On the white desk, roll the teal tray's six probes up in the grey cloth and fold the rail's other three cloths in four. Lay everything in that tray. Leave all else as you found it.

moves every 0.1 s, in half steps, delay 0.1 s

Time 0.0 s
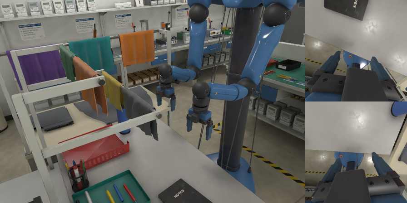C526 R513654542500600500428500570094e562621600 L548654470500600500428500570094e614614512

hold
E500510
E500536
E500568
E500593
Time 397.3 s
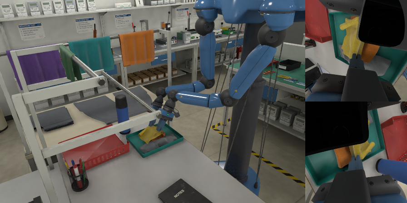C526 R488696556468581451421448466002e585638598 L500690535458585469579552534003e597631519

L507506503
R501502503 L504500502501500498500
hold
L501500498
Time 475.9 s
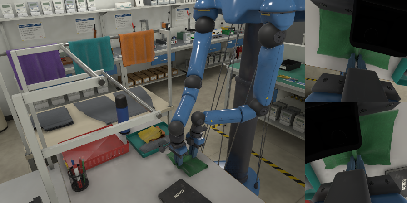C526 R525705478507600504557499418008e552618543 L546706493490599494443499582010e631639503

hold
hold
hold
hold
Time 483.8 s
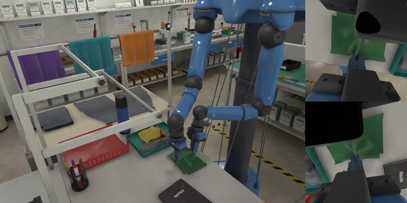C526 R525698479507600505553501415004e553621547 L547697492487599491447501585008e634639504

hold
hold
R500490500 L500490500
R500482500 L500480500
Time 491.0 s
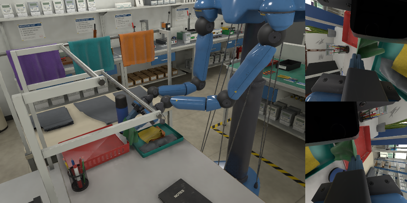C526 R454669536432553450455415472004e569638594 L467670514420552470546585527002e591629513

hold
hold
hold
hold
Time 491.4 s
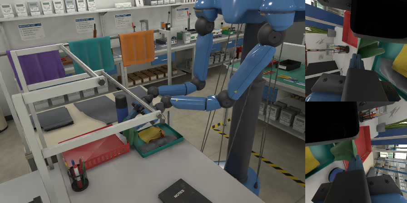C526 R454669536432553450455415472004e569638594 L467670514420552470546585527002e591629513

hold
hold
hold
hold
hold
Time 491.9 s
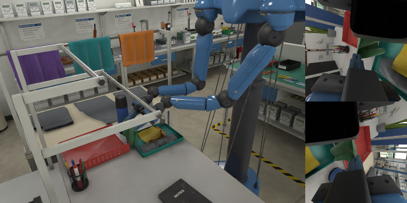C526 R454669536432553450455415472004e569638594 L467670514420552470546585527002e591629513

hold
hold
hold
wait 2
R506494492498500499500 L506494492498500499500
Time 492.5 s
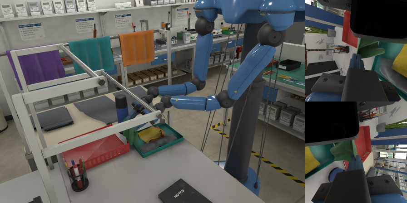C526 R454669536432553450455415472004e569638594 L467670514420552470546585527002e591629513

R512492484496500498500 L514490485
R516492481496500498500 L516490481499500497500
R517494484 L515490483496500498500
R515496487498500499500 L513492486496500498500
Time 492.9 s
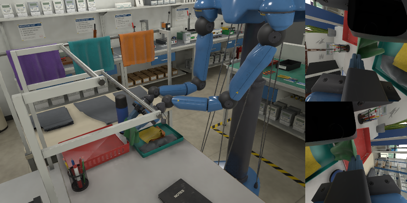C526 R456668533433553449454415474004e570638594 L469668512421553469547585526002e593631512

R512498488496500498500 L512496488
R511500490 L512498488498500499500
R513502491498500499500 L513500491
R515504492 L515504492498500499500
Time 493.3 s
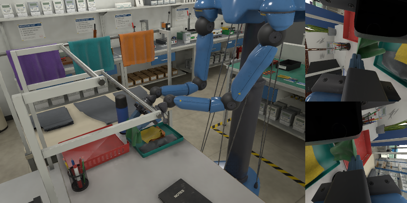C526 R459668531433553448453415475004e571638595 L472667509421553469547585524002e596632511

R515506492 L515506492
R513508495498500499500 L513506495498500499500
R510508498 L510508498
R506510501498500499500 L506510501498500499500
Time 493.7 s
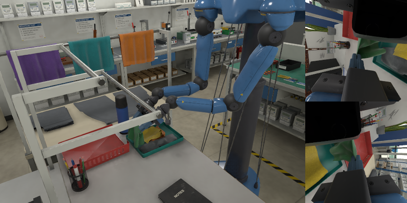C526 R462669529433553447452416476004e573639595 L475668507422553468548585523002e599633510

R505512504 L505510504
R504514506497500501500 L504512506497500501500
R504516506497500501500 L504514506
R504514506497500501500 L504514506497500501500
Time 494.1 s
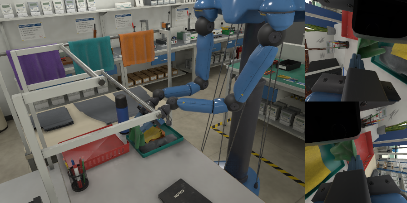C526 R463672530433552447452415477004e575639596 L476671508422553467548585522002e600633510

R503512508497500501500 L502510505
R503510508 L503508508
R502508510 L503506508497500501500
R502508510497500501500 L502508510
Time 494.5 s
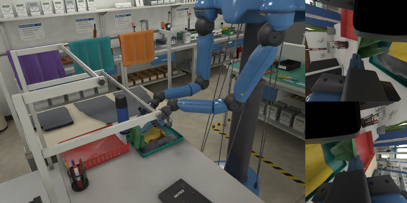C526 R464675531433551446453415478004e576639596 L477673509421552467548585521002e600633511

R501508512 L501508512498500499500
R499506515 L502506514498500499500
R499506517498502499500 L501504516
R500506518 L500504518498500499500
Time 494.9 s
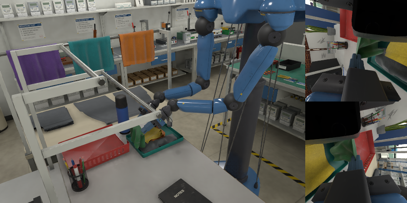C526 R464677534433550445453414479004e577639597 L477675512421551466548586519002e600633512

R500504518497500501500 L499504520
R499504520 L499504520497500501500
R499504521498500499500 L499502521
R498502523 L498502523
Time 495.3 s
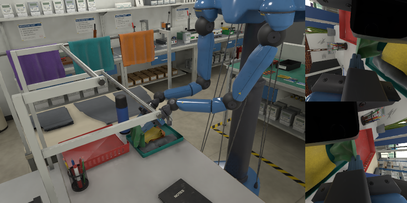C526 R464678538433549444453414481004e578639597 L477676516421551465548586518002e598632513

R499502521498500499500 L499500521498500499500
R500500513 L500500513
hold
hold
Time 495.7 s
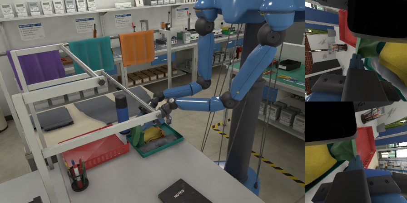C526 R464678542433549444452414481004e579639597 L477676520422551464548586517002e597632515

hold
hold
hold
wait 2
R506502505 L507502503501500498500
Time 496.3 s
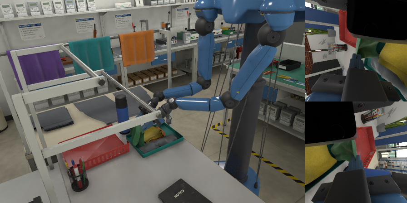C526 R464678542433549444452414481004e579639597 L477676520421551464548586517002e597632515

R513506510499500497500 L514504509502500496500
R518506513500500496500 L516504512500500496500
R519506511501500494500 L519506511501498494500
R517508510501500494500 L517506510501498494500
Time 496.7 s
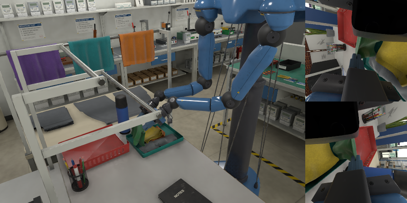C526 R466679544434550444451415481004e581638598 L479677522423553465550585518002e598632515

R516508512501498494500 L516506512501500494500
R516508512502498492500 L516506512501500494500
R517508510502500492500 L517506510502498492500
R517510510502500492500 L517506510502498490500
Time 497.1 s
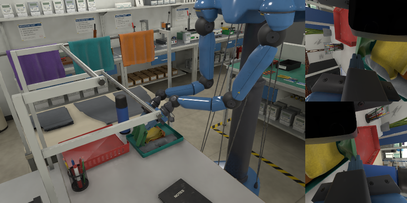C526 R470681546438554444447418480004e584638598 L483679525426557465554582519002e600632516

R517510510502498490500 L517506510502498490500
R517510510503498488500 L517508510502498490500
R516510512503498488500 L516508512502498490500
R516512512503498488500 L516508512502498487500
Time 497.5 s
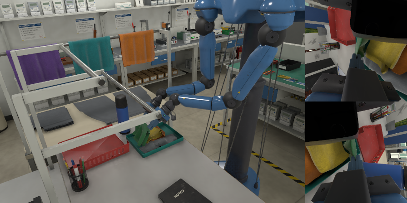C526 R474683548442560444441422478004e585638598 L486680527430562465559578521002e600633516

R517512510503498488500 L517508510502498486500
R517512510503498488500 L515508510504498486500
R517512510503498488500 L515508510503498488500
R515512510504498486500 L515508510503498488500
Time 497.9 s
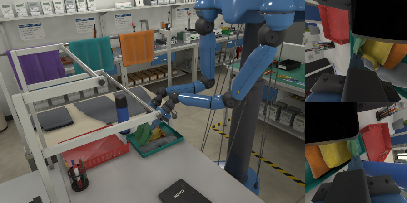C526 R477686551448566445435428475004e586638598 L490682529437570465566571524002e599632517

R514512507504498486500 L515510510503498488500
R514512507503498488500 L514510509503498488500
R514512509501498489500 L514510507503498488500
R514512509502498487500 L514510509503496488500
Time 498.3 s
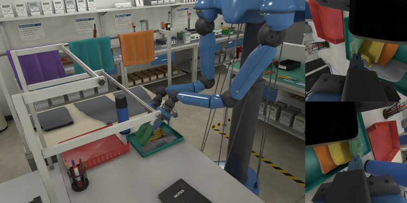C526 R481689553456572446429435473004e585638598 L493684531444576466572565526002e598632518

R512512508503498488500 L512508508502496490500
R512512508503498488500 L512508508501498489500
R513512506502498490500 L513510506501498489500
R507508503503498495500 L507506503502498492500
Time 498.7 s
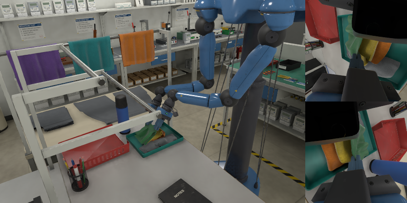C526 R483692554463576447424442471004e584638598 L496686533451580466576558529002e596631519

hold
hold
hold
hold
hold
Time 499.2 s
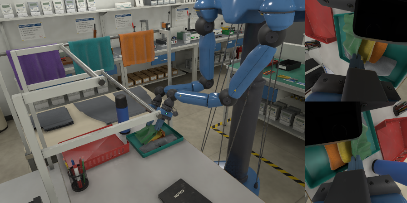C526 R484693555465577447423444469004e583638597 L497687534454582466578555530002e596630520

R502498501501500498510 L502498501500500500507
R502498501501500498511 L502498501500500500513
R502496501 L502498501503500499500
R502494501501498498515 L502496501504498497507
R504494502502498496500 L502494501502498496500
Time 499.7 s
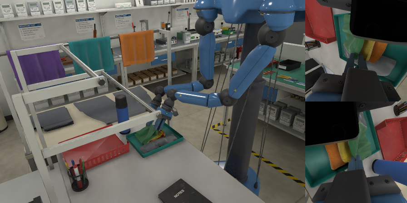C526 R484692555466578447422445469009e583638597 L497687534455583467578555530015e596630519

R504494502503500495500 L503492504502500496500
R505492503503500495500 L505490503504500495500
R507488503505498494500 L507488503505498494500
R511484505508496493500 L511488505505498494500
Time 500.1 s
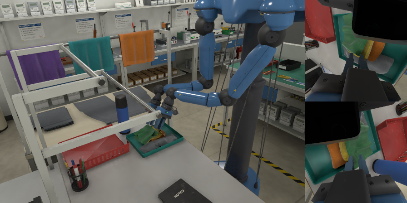C526 R485691555469580448421448468019e583638597 L498685534457585469579552532019e595630519

R511482505508498493500 L513486506507498494500
R511480505507498494500 L514484504508496493500
R510480502507498494503 L510482502507498494503
R508478502508498497500 L508482502508498497500
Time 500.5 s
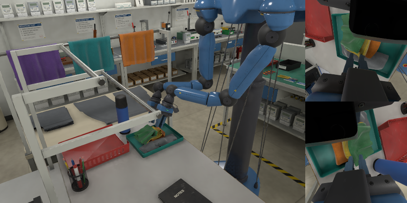C526 R488687557474584452419454463019e582638597 L500682535462588472581546536019e595630519

R506476501507500499504 L507484499507498499504
R504476500506500501500 L505482498506500501500
R504474500508498502506 L505480498508500502506
R504472500508498502500 L505478498508500502500
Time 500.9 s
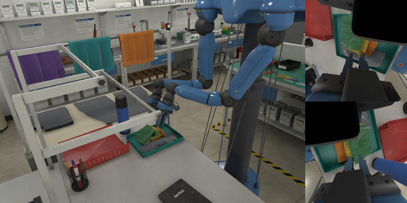C526 R489682557475587457419457461023e582638598 L502678535463590477581543539023e597631518

R504470497508500502500 L505476498508500502500
R504468497509500504500 L504476497509500504500
R501468498509500504500 L504478497509500504500
R501480498 L503486499
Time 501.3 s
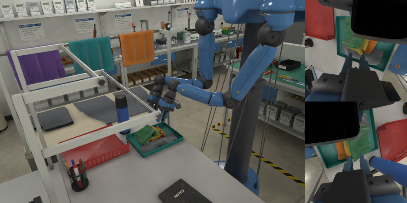C526 R490676557473589463420458457025e582638598 L503673535461591483580542542025e599632516

R501494498
hold
hold
R497494505504506502500 L504488495498496499500
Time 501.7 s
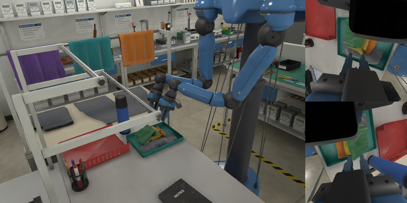C526 R490673556473589465420458456025e581638598 L503672535461591485580542543025e599633515

R494490508506514505500 L510476487
R494488508508516506500 L515470483498496499500
R496490509509516504497 L517472479496494498500
R494492508507518503500 L517474477496494498500
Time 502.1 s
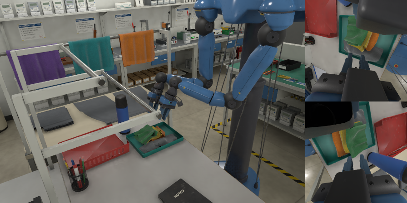C526 R489672558468590471418458461025e582638598 L505667533462591483579542544025e600633515

R493494510507518503496 L517476477496496498500
R492496512509516504500 L517476473496496498500
R492498512507516503500 L517476468498496499506
R493498510498522499500 L518476467497496501500
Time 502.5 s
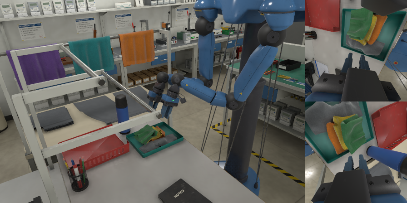C526 R488670560462590481415458469021e582638599 L509662527463591479578542546025e602633514

R494500508488526497496 L522476464496498505510
R494502508485528495500 L522476458496500505500
R493504510486528493497 L525476452497500505512
R493506510486528493500 L528476447497500505500
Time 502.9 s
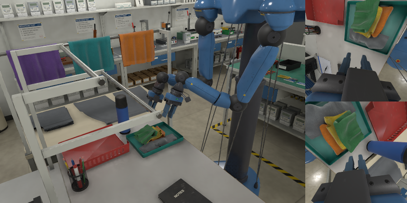C526 R486670562460590483410458488017e582638599 L513657519461589477576545546035e606635511

R493508510486528493500 L528478442496500505504
R490508511486528493500 L528478440496500505500
R490508511485526495496 L528480440496500505504
R491510509486526496500 L529482439496500505500
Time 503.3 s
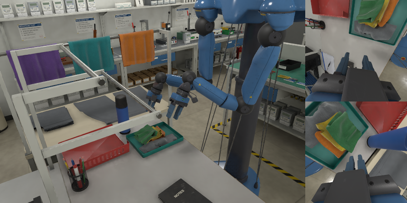C526 R484672564461590481408463512014e581638598 L519652507458587475575549545042e613637507

R491512509487528494500 L529482439497498505504
R491512509486528493500 L528482440497498505500
R491512509486528493500 L528484440496500505503
R492514507486528493500 L526486441495500506500
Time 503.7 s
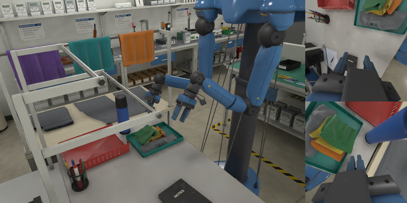C526 R482675566461590479411470535009e581638598 L526648493455585473572553545050e621638504

R492514507485528495503 L525484443495500506504
R493514506485528495503 L524486445496500505500
R494514504486526493503 L524486445497500505503
R493516501487524494494 L523486442497498505500
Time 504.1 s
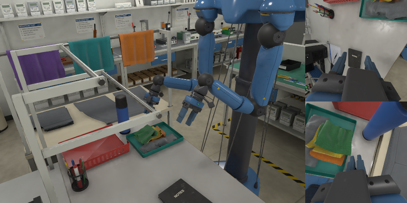C526 R480678568461589477420479556012e581638597 L531644481451582471570557542057e628639503

R491520500489524495488 L523488442496498505503
R489522499489522495500 L522488444496500505500
R489526499489522495500 L520488443496500505504
R487528498491522496500 L521488441497500505500
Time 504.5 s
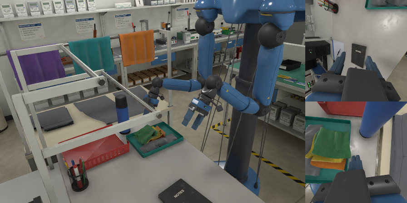C526 R478682568461589476431489571000e580638597 L536642468448579469568561541063e632639504

R488528497491522496500 L521488441497500505503
R491526496489522495500 L519490441496498505500
R495522497489520495500 L519492441496498505503
R496520498495512497500 L519490441496500505500
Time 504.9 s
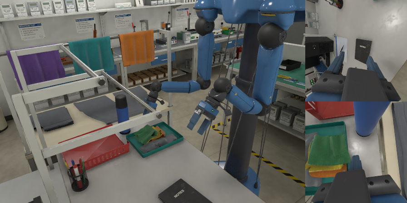C526 R476688567460588476444497583000e578639597 L541639455445577467565564540070e632639505

R498518499 L519490441495500506504
R500518500 L519492441497500505500
R501516498 L519494441497500505503
R501514498 L518494440496500505500
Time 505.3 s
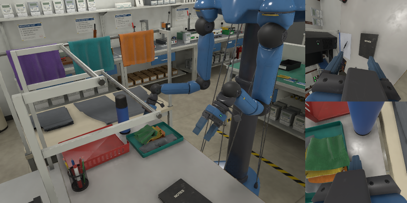C526 R475693567460588476448500586000e577639597 L545638442442574465563568538077e631639504

R501512498 L517494446496498505500
L509496467
hold
R500500500 L500500500
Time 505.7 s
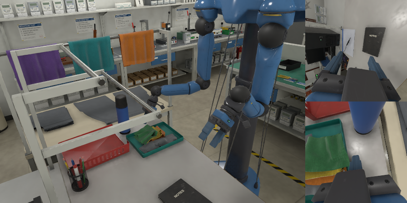C526 R475695567460588476448500585000e577639597 L548637431440571463560571537080e629639502

hold
hold
R506500496
R511502492
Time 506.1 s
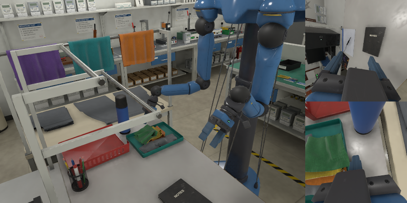C526 R475695567460588476448500585000e577639597 L548637431440571463560571537080e629639502

R511504490
R509502491
R509500491
R507500490
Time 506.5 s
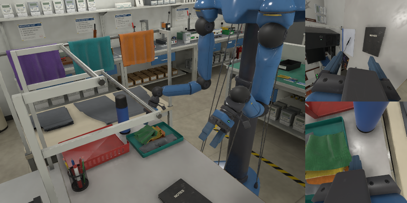C526 R478696565460588476448500585000e579639597 L548637431440571463560571537080e629639502

R504500491
R504500491
R506500492
R505498494
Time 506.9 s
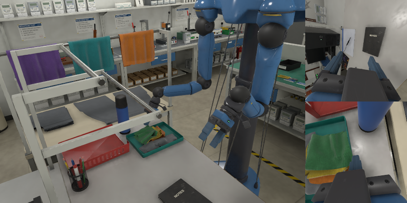C526 R479696563460588476448500585000e580638597 L548637431440571463560571537080e629639502

R503498493
R503500493
R505500494
R505498494
